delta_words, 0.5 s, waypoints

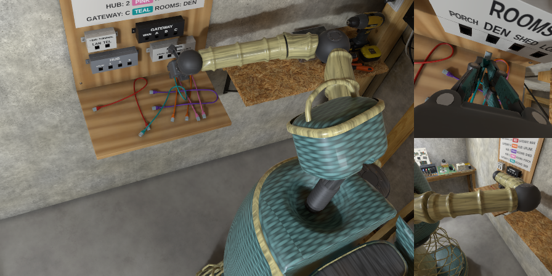R 25 1270 1170, -22 81 55, 93 0 37, 12. Base. Camera 2260, 10 82 56, 99 -12 0

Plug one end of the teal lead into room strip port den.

R left 2 down 1 away 1 tipaway 0 close 12 B500500500
